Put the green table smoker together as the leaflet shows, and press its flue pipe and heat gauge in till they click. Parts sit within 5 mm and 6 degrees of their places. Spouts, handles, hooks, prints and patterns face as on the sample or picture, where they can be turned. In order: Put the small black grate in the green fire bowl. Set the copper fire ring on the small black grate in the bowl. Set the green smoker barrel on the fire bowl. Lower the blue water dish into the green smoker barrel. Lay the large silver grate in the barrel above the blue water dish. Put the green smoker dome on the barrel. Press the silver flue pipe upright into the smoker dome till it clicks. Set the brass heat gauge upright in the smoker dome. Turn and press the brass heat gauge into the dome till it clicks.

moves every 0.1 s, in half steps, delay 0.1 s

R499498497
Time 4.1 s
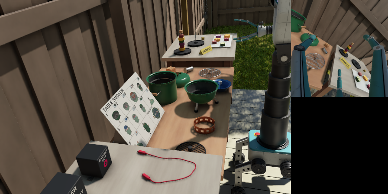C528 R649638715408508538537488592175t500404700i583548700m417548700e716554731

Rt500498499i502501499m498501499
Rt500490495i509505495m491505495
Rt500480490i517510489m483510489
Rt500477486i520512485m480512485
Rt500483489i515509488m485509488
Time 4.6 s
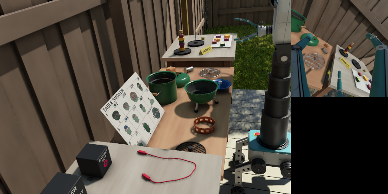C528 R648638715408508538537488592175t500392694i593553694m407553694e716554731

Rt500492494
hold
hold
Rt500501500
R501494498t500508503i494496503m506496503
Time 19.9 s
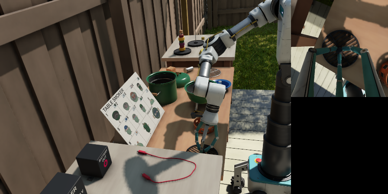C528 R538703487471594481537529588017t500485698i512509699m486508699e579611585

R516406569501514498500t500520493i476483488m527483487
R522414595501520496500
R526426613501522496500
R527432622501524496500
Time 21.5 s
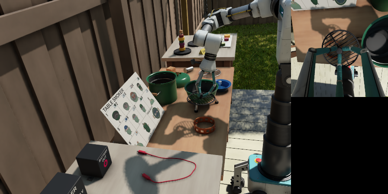C528 R552667560473596496575524562017t500485698i512508699m487508699e600589646

R529494635502526494500e606472579
R529494635501526496500e612474573
R528496633501524496500e614472567
R528496626501522496500e611474558
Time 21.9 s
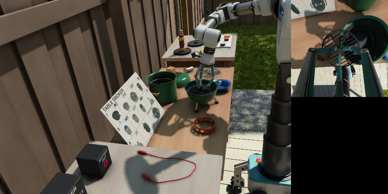C528 R557667582476597500583521551017t500485698i512508699m487508699e616585659

R524494606501520496500e593478543
R520494583503516497500e574482532
R512494551e545488518
R506496525
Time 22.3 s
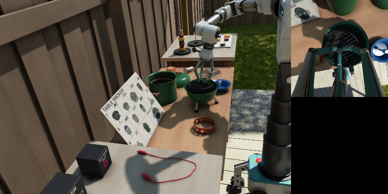C528 R561667601478597503589519541017t500485698i512508699m487508699e631581667

hold
hold
hold
R501520496501500504500
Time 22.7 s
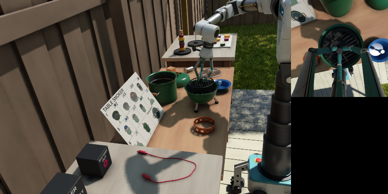C528 R562667604478598504590518540017t500485698i512508699m487508699e633580668

R502546494502498507500
R503572492
R502584494
R501580496
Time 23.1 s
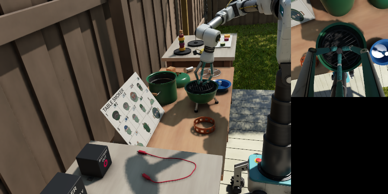C528 R561674604476597505589520540017t500485698i512508699m487508699e633583668

R501568496
R503552497
R503538497t500519493m526483487
R503522497
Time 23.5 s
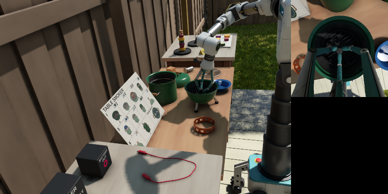C528 R561685604475597505589521541017t500485698i512508699m487508699e633589666

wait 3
Rt500510497i488491495m514491495
Rt500501500i499500500m500500501
Rt500499500i501500500m499500500
R501494498t500499500i501500500m499500500
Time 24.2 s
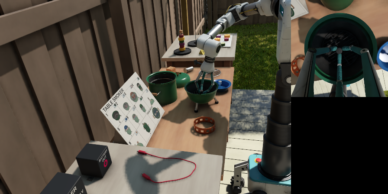C528 R561688604475597505589521541019t500484699i513509699m486508700e633590666

R501472498t500498500i501500500m499501499e504480508
R501444496t500498499i502501499m498501499
R500416487t500491500i508504500m493504500
R499404472499500497500t500486500i513507500m488507500
